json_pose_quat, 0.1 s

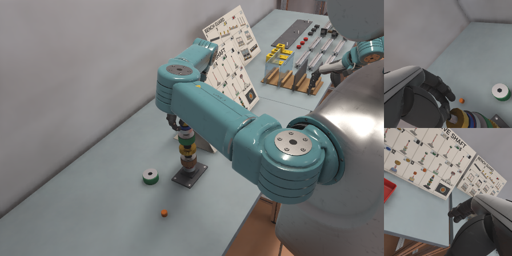R 402 -336 214, 0 0 -100, 100 0 0, 96, tips 15 -12 123, 21 106 124, 4 106 125. L 526 175 242, 0 1 -100, 32 -95 -1, 1, tips 10 -56 114, 24 -72 125, 7 -72 125. Base. Camera -193 554 844, 69 -39 -61, -54 -84 -6
{"right": {"position": [0.402, -0.336, 0.214], "rotation": [0.001, 0.707, 0.707, -0.001], "gripper": 0.096, "thumb": [0.015, -0.012, 0.123], "index": [0.021, 0.106, 0.124], "middle": [0.004, 0.106, 0.125]}, "left": {"position": [0.526, 0.175, 0.242], "rotation": [0.003, -0.987, -0.161, -0.001], "gripper": 0.001, "thumb": [0.010, -0.056, 0.114], "index": [0.024, -0.072, 0.125], "middle": [0.007, -0.072, 0.125]}, "base": [0.000, 0.000, 0.000]}

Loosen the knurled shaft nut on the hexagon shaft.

{"right": {"position": [0.402, -0.335, 0.215], "rotation": [0.002, 0.707, 0.707, -0.001]}, "left": {"position": [0.531, 0.162, 0.242], "rotation": [0.000, -0.988, -0.157, 0.000], "gripper": 0.055, "thumb": [0.017, -0.002, 0.123], "index": [0.023, -0.074, 0.125], "middle": [0.007, -0.074, 0.125]}}
